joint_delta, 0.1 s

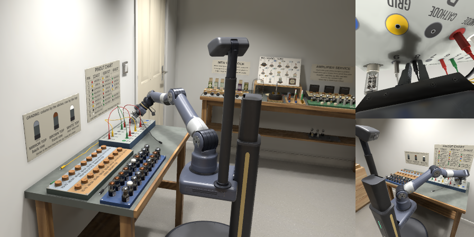R joints 47 67 31 43 75 -84, 640 -402 64, 59 33 -74, -48 88 0, 19. Torso joints 378. Base. Camera -168 1675 767, 21 -93 -29, -97 -23 3

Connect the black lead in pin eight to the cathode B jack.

R510482508494515501500
